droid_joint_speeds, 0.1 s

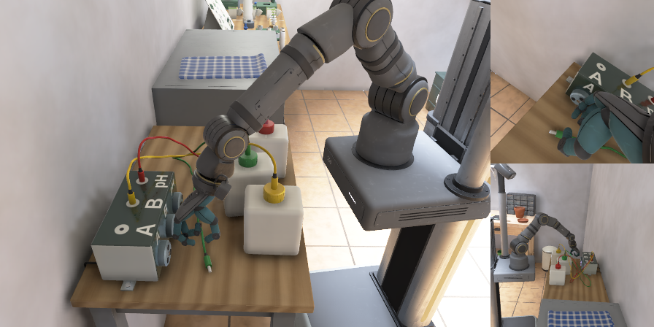R joints -28 37 -7 93 5 28 39, 525 218 66, -25 30 -92, 93 -21 -32, 11, tips 14 23 90, 14 56 91, 5 36 63. Torso joints 531. Base. Camera 522 714 591, -13 -81 -57, -99 15 1

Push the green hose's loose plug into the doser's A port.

[0.83, 0.04, 0.75, 0.03, 0.29, -0.04, -1.24, 0.87, 0.000, 0.000, 0.000, 0.000, 0.000, 0.000, 0.000, 0.000, 0.000, 0.000, 0.000, 0.000, 0.00]
